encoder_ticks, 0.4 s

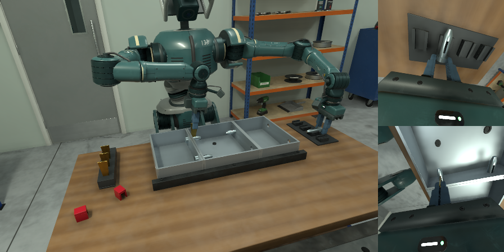R joints 94 22 -97 118 -86 89 5, 327 -54 99, -4 -11 -99, 100 -1 -4, 2. L joints 77 76 -90 91 -91 83 -75, 406 465 26, -11 -1 -99, -99 1 11, 25. Torso joints 348. Base. Camera 1100 -258 489, -87 20 -44, 25 97 -5
3118,2304,939,3390,1066,3063,2107,2,2924,2914,1019,3085,1008,2990,1190,25,348,0,0,2048

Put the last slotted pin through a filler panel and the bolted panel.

3123,2303,938,3406,1053,3062,2124,0,2923,2914,1018,3084,1007,2989,1191,14,348,0,0,2048
